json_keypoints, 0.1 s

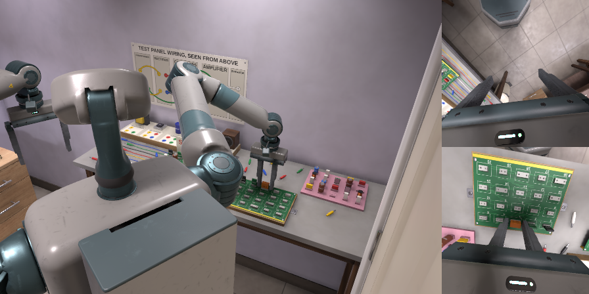R 288 -641 39, 0 0 -100, 89 46 0, 39. L 624 28 254, 0 0 -100, 0 100 0, 128. Base. Camera -440 150 837, 68 -53 -51, -61 -80 2
{"right": {"points": [288.1, -640.9, 159.4, 261.8, -653.9, 39.4, 313.9, -627.2, 39.4]}, "left": {"points": [623.9, 27.4, 374.0, 623.6, 101.7, 254.2, 623.6, -46.3, 253.9]}, "base": [0.0, 0.0, 0.000]}

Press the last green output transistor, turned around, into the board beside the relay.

{"right": {"points": [286.9, -642.7, 190.3, 260.5, -655.9, 70.4, 312.7, -629.3, 70.3]}, "left": {"points": [623.9, 27.6, 373.8, 623.6, 101.9, 254.0, 623.5, -46.1, 253.6]}, "base": [-0.1, 0.0, 0.000]}
